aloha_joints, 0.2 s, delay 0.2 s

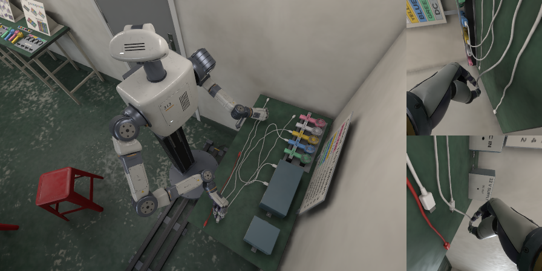R joints 34 30 -90 96 -27 -89 46, 487 -185 66, 36 -74 -57, 91 41 5, 3, tips 14 34 125, 16 60 125, 6 45 62, -10 43 56, -22 42 51. L joints -35 19 4 109 -53 -54 26, 296 497 68, -7 84 -54, -99 -12 -5, 1, tips 16 -36 124, 16 -59 125, 6 -45 62, -10 -43 56, -22 -42 51. Torso joints 859. Base. Camera 647 -280 1214, -41 30 -86, 73 68 -11
[-0.614, 0.340, 0.067, 1.906, -0.925, -0.937, 0.455, 0.01, 0.016, -0.036, 0.124, 0.016, -0.059, 0.125, 0.006, -0.045, 0.062, -0.010, -0.043, 0.056, -0.022, -0.042, 0.051, 0.593, 0.521, -1.567, 1.674, -0.474, -1.548, 0.806, 0.03, 0.014, 0.034, 0.125, 0.016, 0.060, 0.125, 0.006, 0.045, 0.062, -0.010, 0.043, 0.056, -0.022, 0.042, 0.051, 0.859, 0.000, 0.000, 0.000]

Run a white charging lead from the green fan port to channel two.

[-0.697, 0.516, 0.037, 1.997, -0.757, -0.738, 0.403, 0.00, 0.018, -0.048, 0.120, 0.018, -0.048, 0.121, 0.006, -0.045, 0.062, -0.010, -0.043, 0.056, -0.021, -0.041, 0.051, 0.629, 0.491, -1.668, 1.771, -0.538, -1.447, 0.703, 0.00, 0.017, 0.046, 0.121, 0.017, 0.050, 0.122, 0.006, 0.045, 0.062, -0.010, 0.042, 0.056, -0.021, 0.041, 0.051, 0.860, 0.000, 0.000, 0.000]
